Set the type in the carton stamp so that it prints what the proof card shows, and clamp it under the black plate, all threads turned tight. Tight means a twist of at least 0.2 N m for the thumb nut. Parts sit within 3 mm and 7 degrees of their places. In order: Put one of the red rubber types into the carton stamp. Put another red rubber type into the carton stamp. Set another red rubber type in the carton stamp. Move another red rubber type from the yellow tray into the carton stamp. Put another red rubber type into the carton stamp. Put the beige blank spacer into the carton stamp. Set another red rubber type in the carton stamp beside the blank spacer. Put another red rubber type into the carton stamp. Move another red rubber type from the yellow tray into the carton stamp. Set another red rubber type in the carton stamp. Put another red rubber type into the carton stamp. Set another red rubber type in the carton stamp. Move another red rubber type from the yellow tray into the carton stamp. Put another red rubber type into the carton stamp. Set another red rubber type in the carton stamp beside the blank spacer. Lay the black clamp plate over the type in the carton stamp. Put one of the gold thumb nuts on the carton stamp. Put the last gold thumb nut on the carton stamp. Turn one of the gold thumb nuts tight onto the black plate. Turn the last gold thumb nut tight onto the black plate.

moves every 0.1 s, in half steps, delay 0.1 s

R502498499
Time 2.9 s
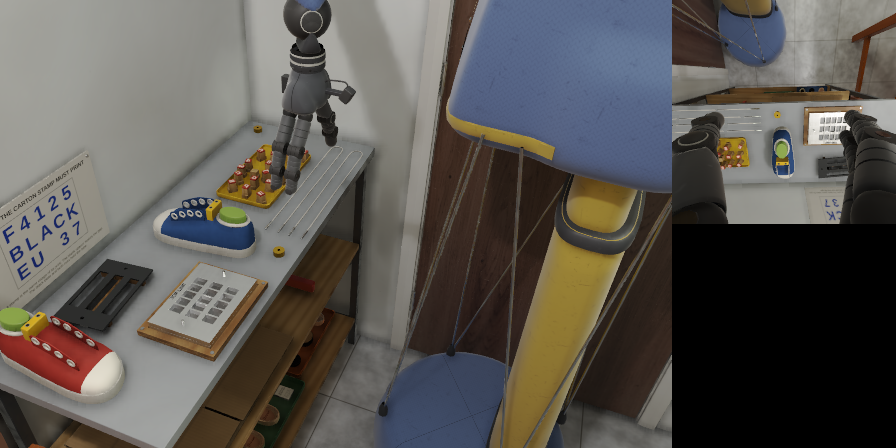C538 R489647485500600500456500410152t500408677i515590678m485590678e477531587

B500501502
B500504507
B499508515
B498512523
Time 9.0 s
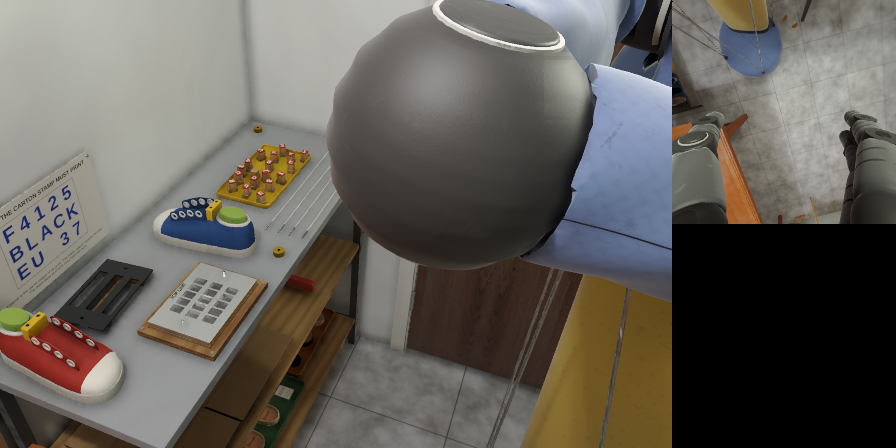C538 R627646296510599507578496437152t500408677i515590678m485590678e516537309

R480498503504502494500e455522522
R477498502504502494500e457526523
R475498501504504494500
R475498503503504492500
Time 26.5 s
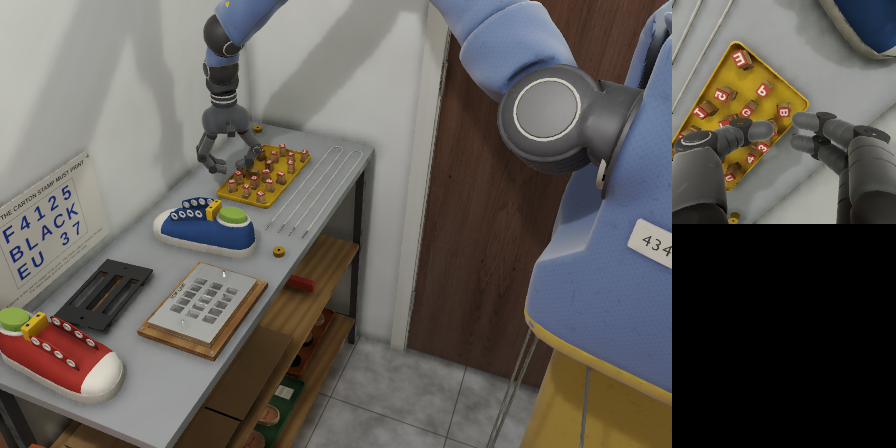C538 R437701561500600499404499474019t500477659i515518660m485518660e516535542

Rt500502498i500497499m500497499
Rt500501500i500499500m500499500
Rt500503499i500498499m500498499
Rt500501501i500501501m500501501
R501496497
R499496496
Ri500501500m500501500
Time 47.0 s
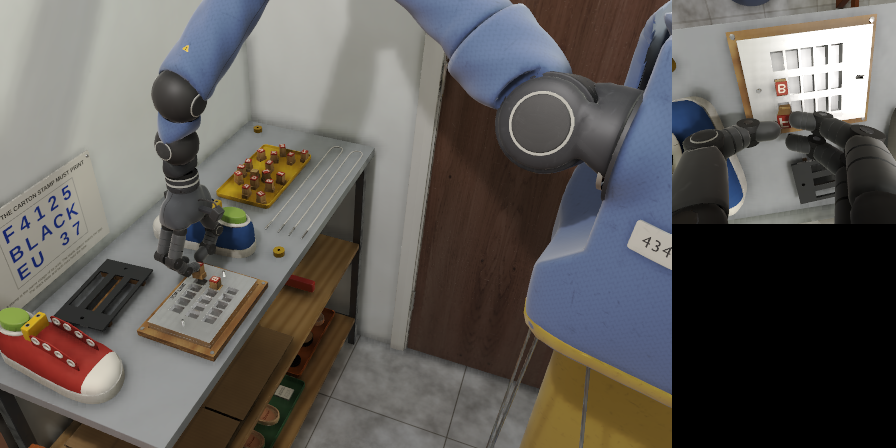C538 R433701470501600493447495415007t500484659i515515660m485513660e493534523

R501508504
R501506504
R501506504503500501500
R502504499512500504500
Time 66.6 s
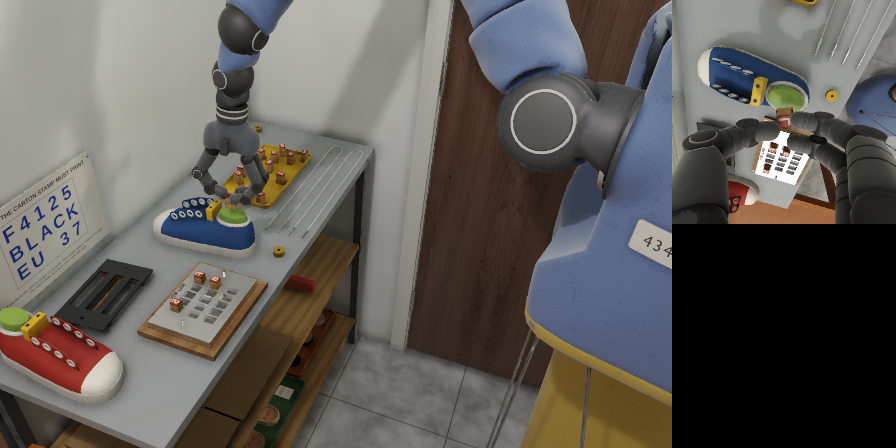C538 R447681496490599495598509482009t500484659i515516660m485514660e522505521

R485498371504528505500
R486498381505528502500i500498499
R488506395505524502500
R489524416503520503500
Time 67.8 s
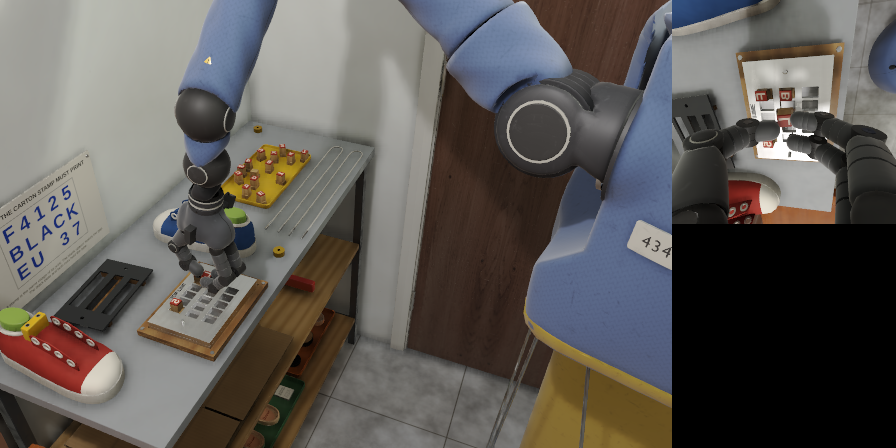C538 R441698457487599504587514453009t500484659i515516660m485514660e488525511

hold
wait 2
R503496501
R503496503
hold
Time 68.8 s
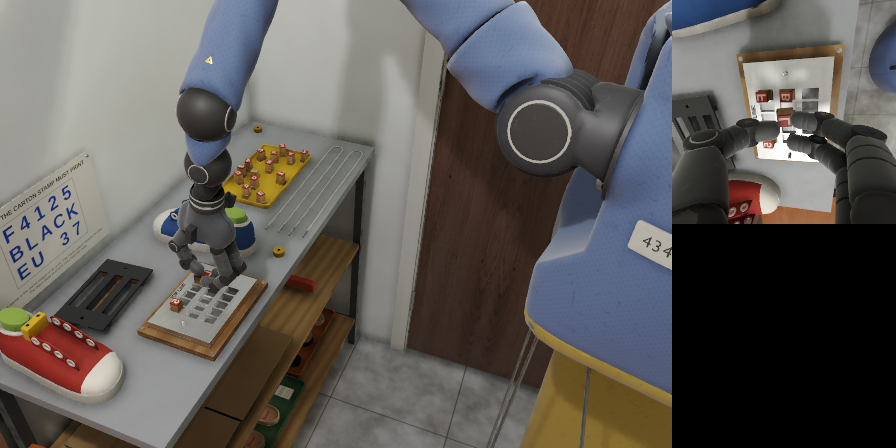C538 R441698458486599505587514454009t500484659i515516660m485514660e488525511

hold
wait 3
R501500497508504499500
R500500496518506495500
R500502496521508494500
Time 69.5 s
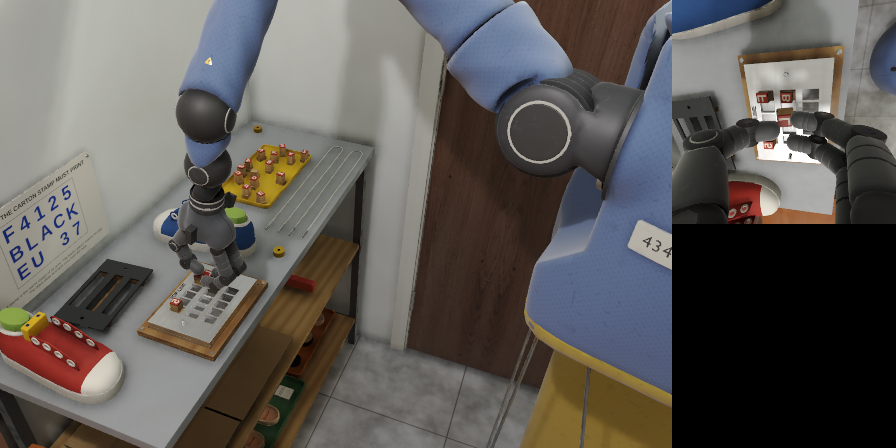C538 R441698458486599507587515453009t500484659i515516660m485514660e486525509

R500504496520508497500
R501510497515506499500
R504514499506502500500
R504514500
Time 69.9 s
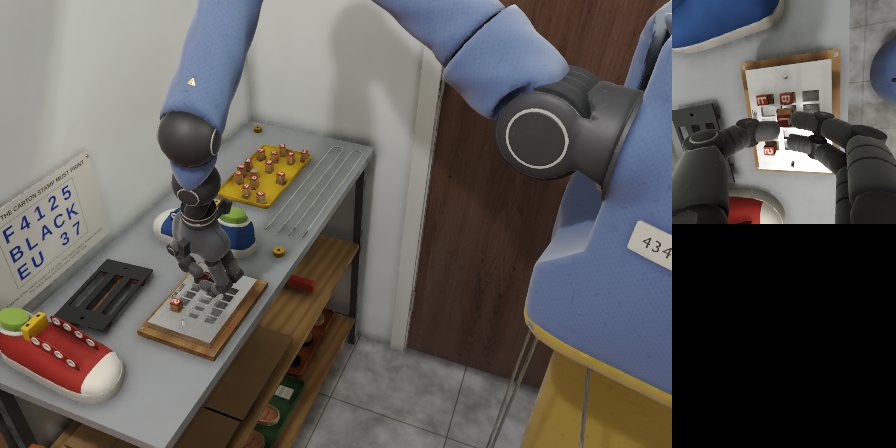C538 R440699457491597521585519451009t500484659i515516660m485514660e478530502

R503514501
R504510499
R505508496
R504506494
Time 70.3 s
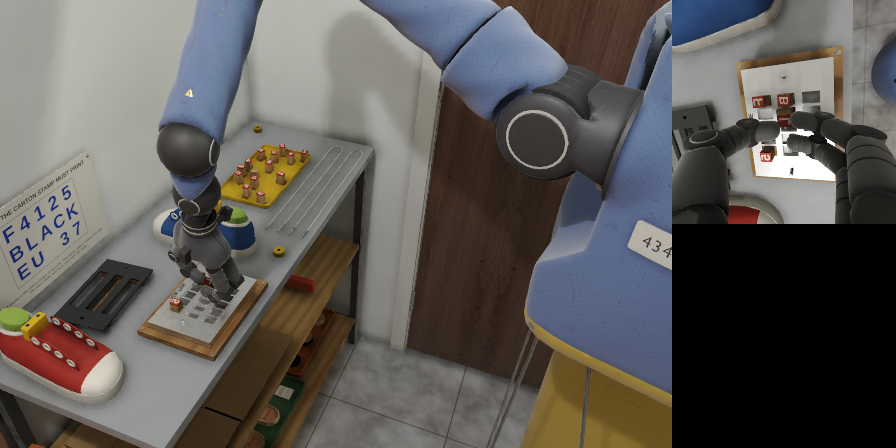C538 R441703457491597522585519451009t500484659i515516660m485514660e475534502

R503506497498500501500
R503504501489500498500
R501502508478500493500
R501502513472500494500
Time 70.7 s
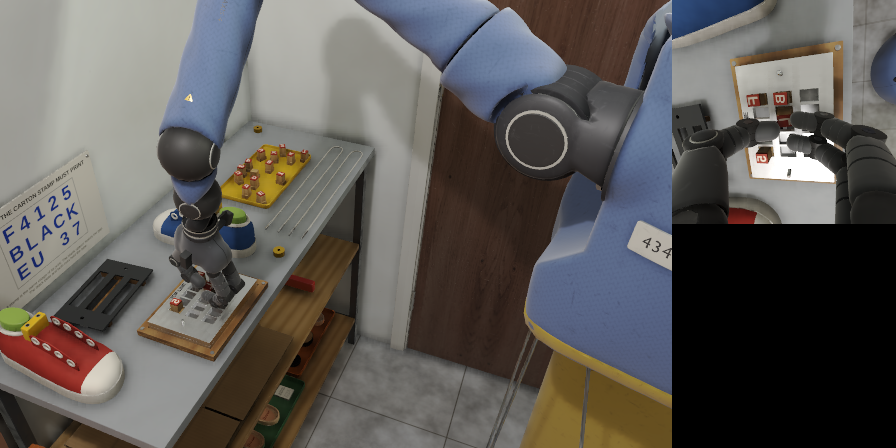C538 R441705457491598519585517450009t500484659i515516660m485514660e476535503

R501504513472500494500
R500502506481498496500
Rt500501499
hold
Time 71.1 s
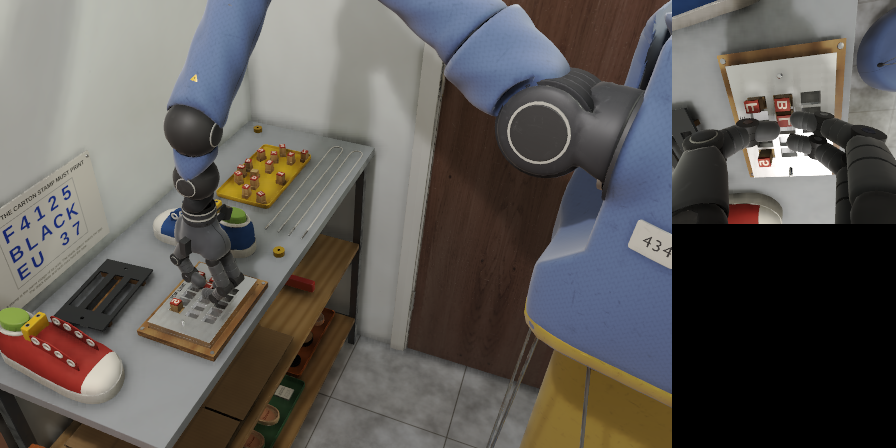C538 R441706458495600502586505449009t500484659i515516660m485514660e483532511

hold
Ri500499500
Rt500501500
R503496501t500499500i500501500m500501500
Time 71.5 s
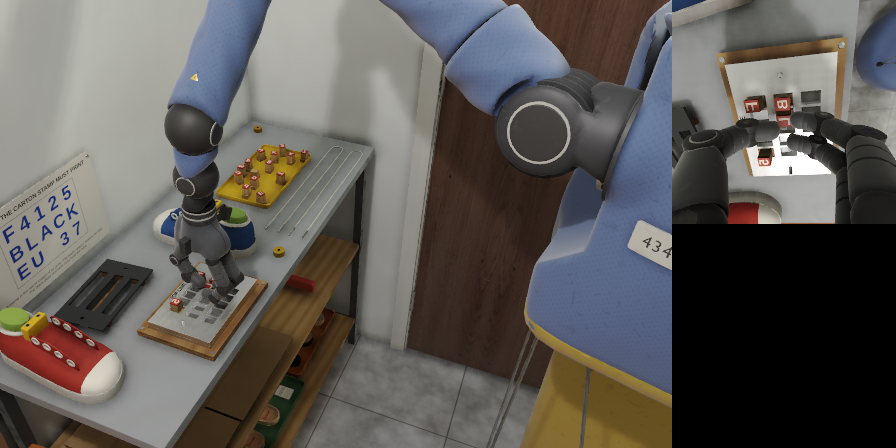C538 R440706458496600501586504449009t500484659i515516660m485514660e483532511

Rt500498500i500502500m500503500
Rt500497500i500503500
Ri500501500
R503494501
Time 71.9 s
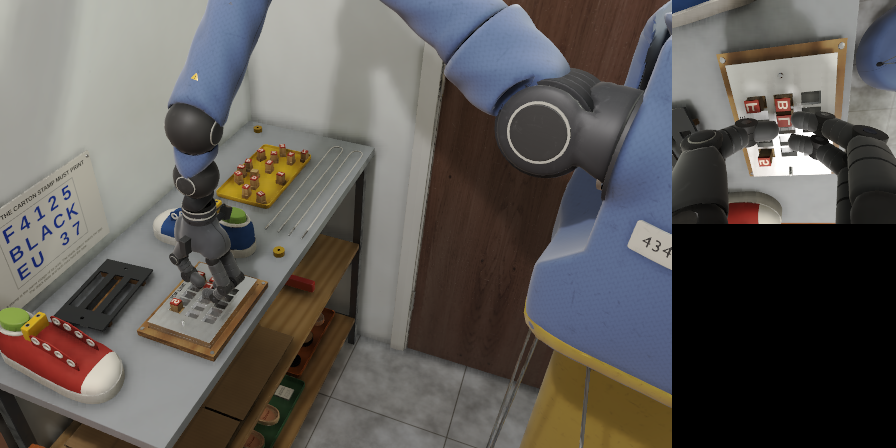C538 R440706458495600501586504449013t500482659i515518660m485517660e483532511

R503480501500502500500t500500499i500499500
R504462505500504500500
R504440522500516500500e534454500
R503424548499532498500
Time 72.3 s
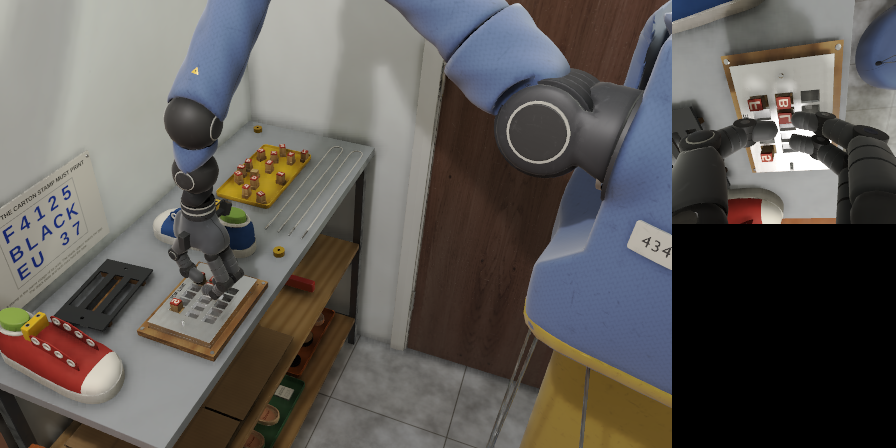C538 R440702459495600501585504448014t500481658i515517660m485517660e486529511

R505420584499554498500
R505432614499572498500
R505456631499584498500
R503480636499588498500
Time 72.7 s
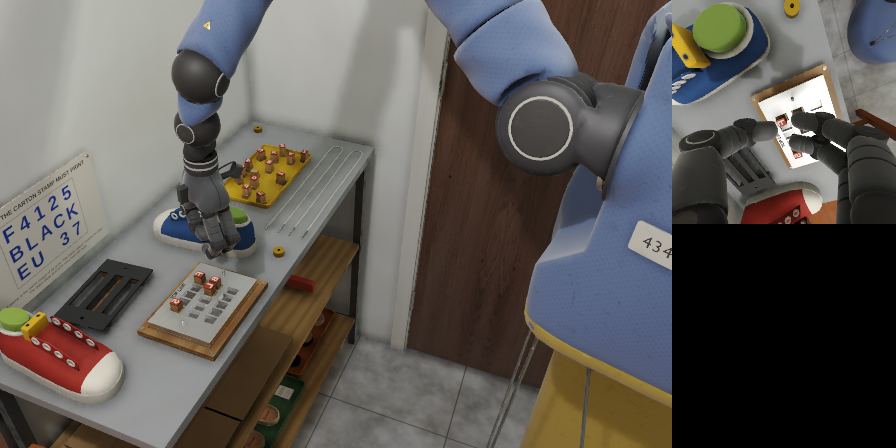C538 R441687475497600502560504420014t500481658i515517660m485517660e501515515

R502496639499590498500
R504498638499590498500
R508498636500590500500
R508496636500590500500
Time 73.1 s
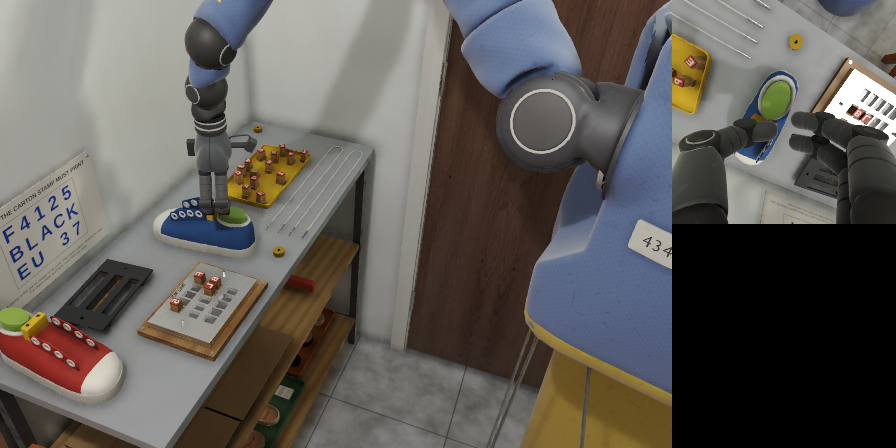C538 R442685504500600502498502400014t500481658i515517660m485517660e513515525

R506496637500590500500
R504496638500590500500
R505498640500590500500
R506498637500590500500
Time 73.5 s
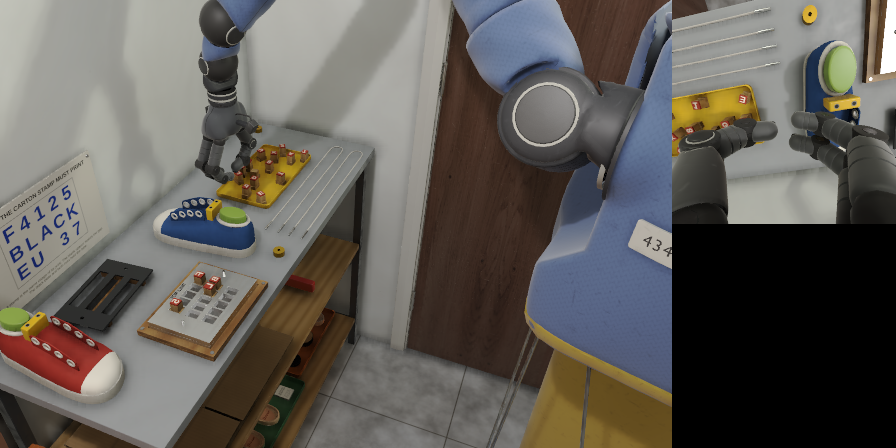C538 R443685534501600501436501423014t500481658i515517660m485517660e523519535

R505498635500590500500
R504498632501588502500
R504502623503580501500
R504512606503570501500
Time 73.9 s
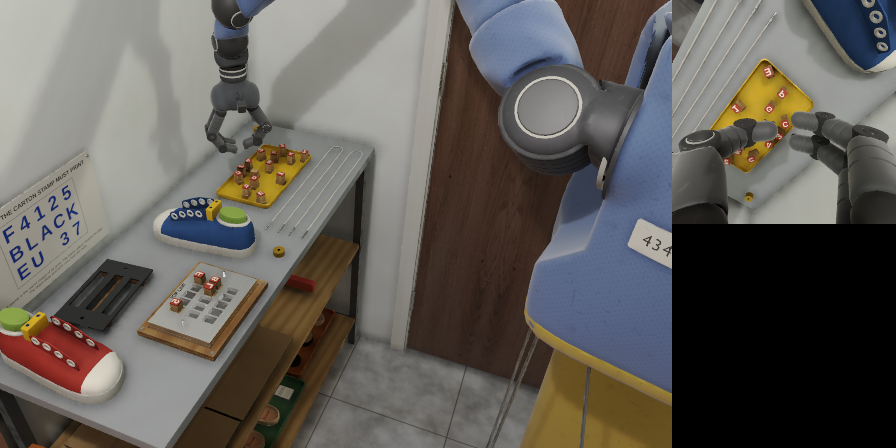C538 R444686563500600499402500479014t500481658i515517660m485517660e531528545

R503532585502558499500
R501554564502544499500
R499568543503530501500
R499568524503518501500
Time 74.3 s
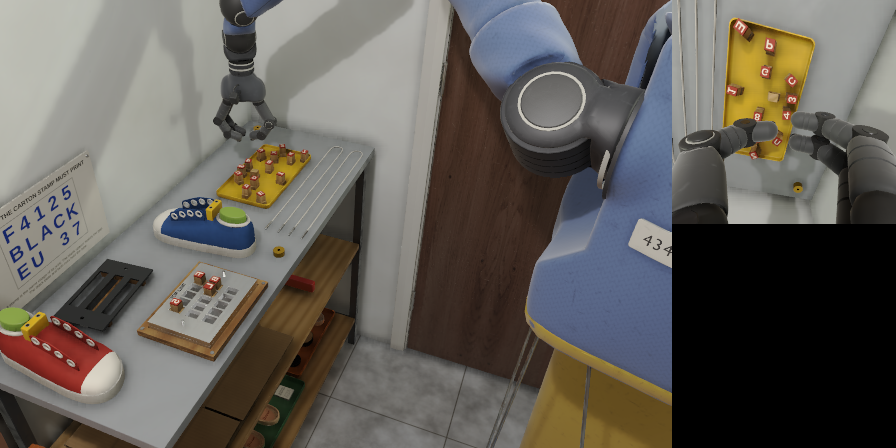C538 R445693583500600498403501523014t500481658i515517660m485517660e532540553

R501552508503508501500
R499532498
R500512496
hold
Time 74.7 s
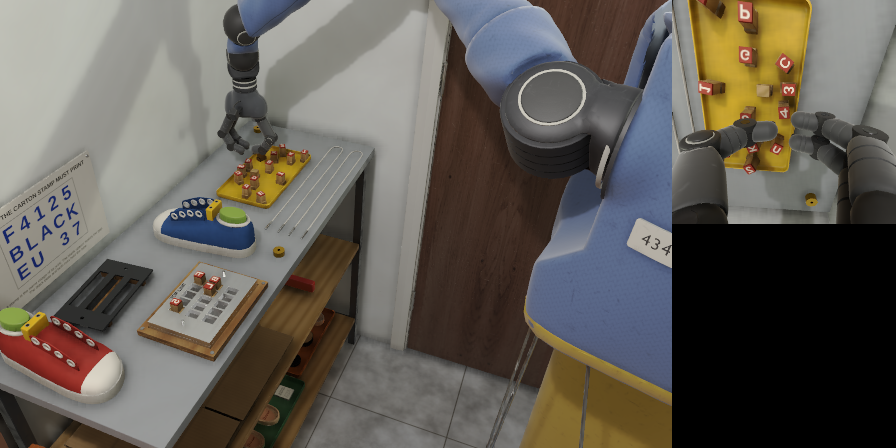C538 R445705587500600499405500532014t500481658i515517660m485517660e530549556

R501496497
hold
hold
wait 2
R500496494
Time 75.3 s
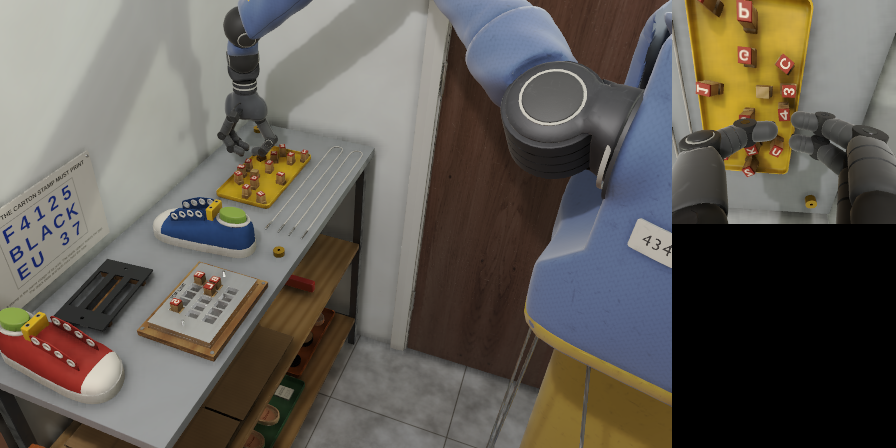C538 R445705587500600500405500531014t500481658i515517660m485517660e530549556

hold
hold
hold
R500506494
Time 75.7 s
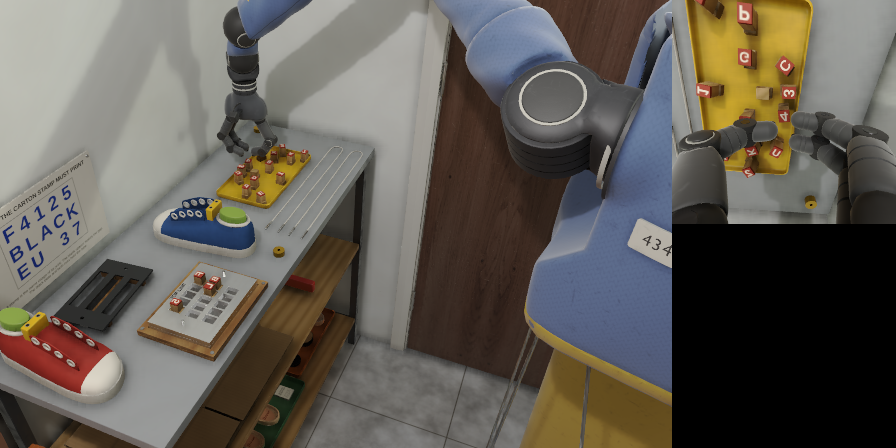C538 R445705587500600500405500531014t500481658i515517660m485517660e530549556

R499516492
R500520494
R501516497
R501508497
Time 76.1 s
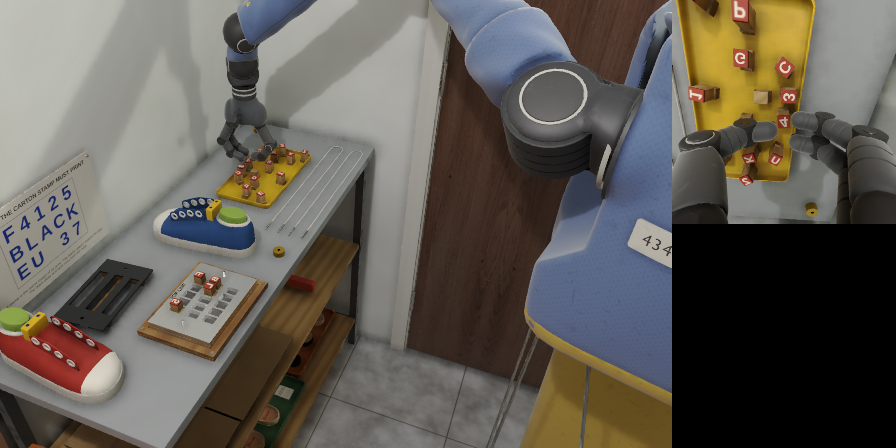C538 R445709586500600500405500531014t500481658i515517660m485517660e529551556

R500502496t500504500i500496500m500496500
R500500496t500503499i500498499m500498499
Rt500502500i500497500m500498500
Rt500502499i500498499m500498499
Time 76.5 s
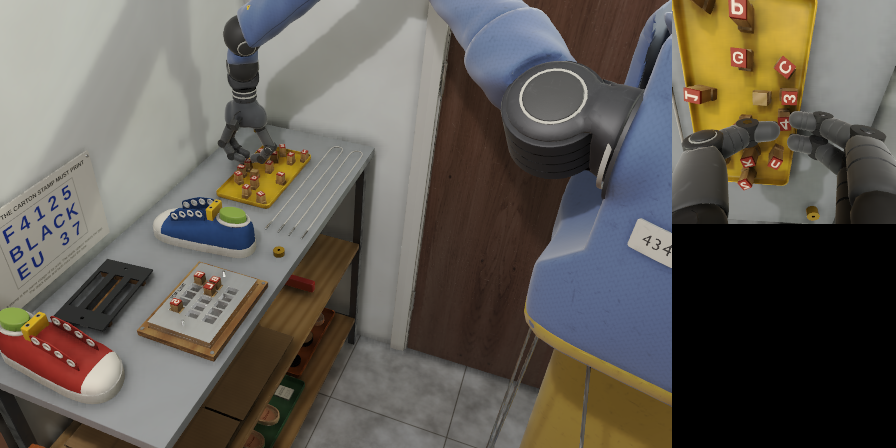C538 R445710586500600500405500531009t500484658i515515660m485515659e529552556

R501494497
R501482497
R501464497t500503499i500497499m500499500
R502442495500498500500i500496499m500498500
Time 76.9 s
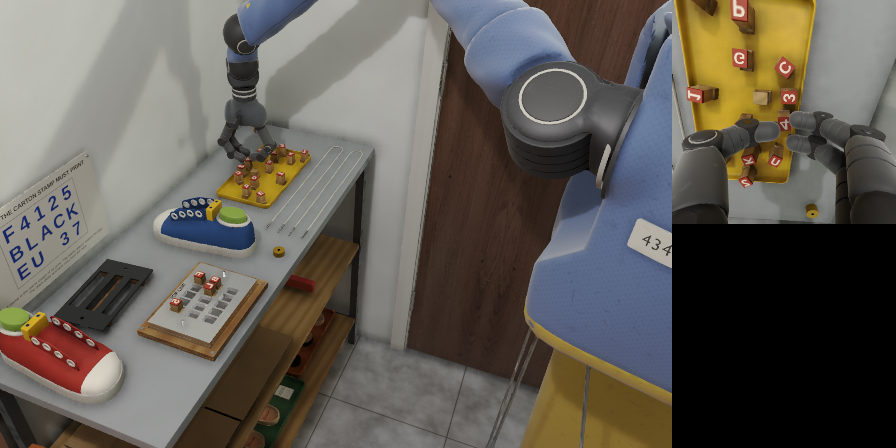C538 R445708586500600500405500531008t500484658i515515660m485513659e529551556

R501424491500496500500t500504498i500496498e500460483
R497418471500490500500t500504498i500494497m500498499
R495418444499482503500m500498499
R493418410497472503500i500495498m500499500
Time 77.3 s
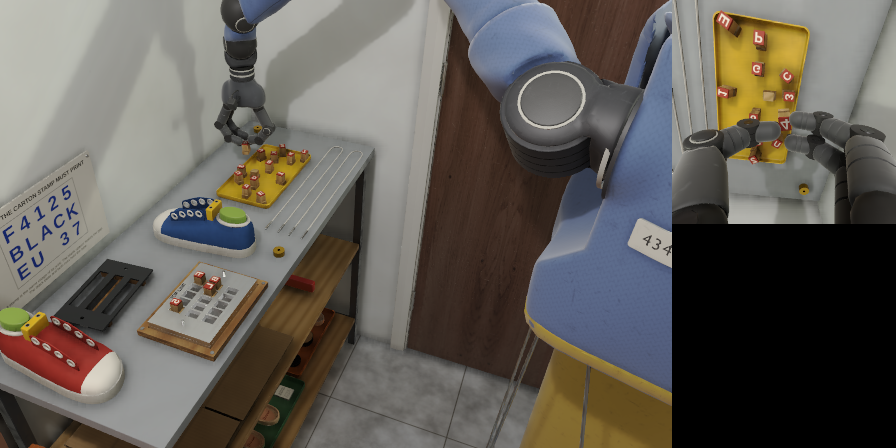C538 R444693582499600500403499526006t500485658i515515660m485511658e532541553

R491424388495464504500t500503499
R489444371495460504500t500502499i500496498m500501501
R488466368495458504500
R485484366495456504500t500501499
